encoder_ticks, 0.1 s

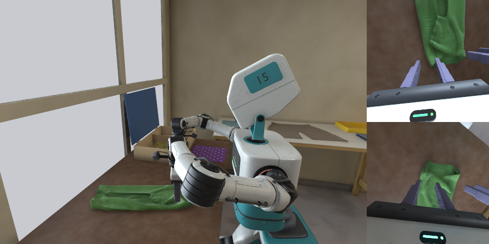R joints 99 40 -82 107 -73 90 -118, 413 -103 96, -3 21 -98, -13 97 21, 47. L joints 119 36 -104 113 -65 73 -99, 392 71 97, 3 -21 -98, 13 -97 21, 47. Torso joints 203. Base. Camera 281 815 631, 11 -96 -27, -99 -12 0
3177,2499,1111,3270,1213,3073,708,47,3400,2454,867,3336,1306,2875,917,47,203,0,0,2048

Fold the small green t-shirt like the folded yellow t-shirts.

3158,2512,1104,3282,1196,3059,703,47,3384,2442,859,3340,1286,2856,930,47,203,0,0,2048
